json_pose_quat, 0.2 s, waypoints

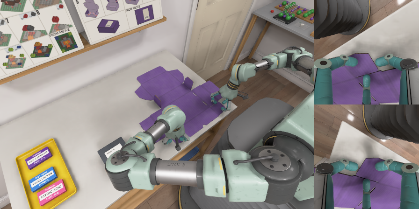R 367 -170 804, 0 17 -99, 0 99 17, 43, tips 0 -29 132, 26 15 132, -26 15 132. L 368 169 804, 0 -17 -98, 1 98 -17, 44, tips 0 30 132, 26 -15 133, -26 -15 133. Base. Camera 115 497 1624, 46 -37 -80, -60 -80 2
{"right": {"position": [0.367, -0.170, 0.804], "rotation": [0.000, 0.002, 0.996, 0.085], "gripper": 0.043, "thumb": [0.000, -0.029, 0.132], "index": [0.026, 0.015, 0.132], "middle": [-0.026, 0.015, 0.132]}, "left": {"position": [0.368, 0.169, 0.804], "rotation": [0.001, 0.004, 0.996, -0.087], "gripper": 0.044, "thumb": [0.000, 0.030, 0.132], "index": [0.026, -0.015, 0.133], "middle": [-0.026, -0.015, 0.133]}, "base": [0.000, 0.000, 0.000]}

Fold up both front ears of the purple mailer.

{"right": {"position": [0.366, -0.162, 0.803], "rotation": [-0.001, 0.003, 0.996, 0.088], "gripper": 0.044, "thumb": [0.000, -0.031, 0.134]}, "left": {"position": [0.368, 0.160, 0.805], "rotation": [0.001, 0.003, 0.996, -0.091], "thumb": [0.000, 0.030, 0.133]}}
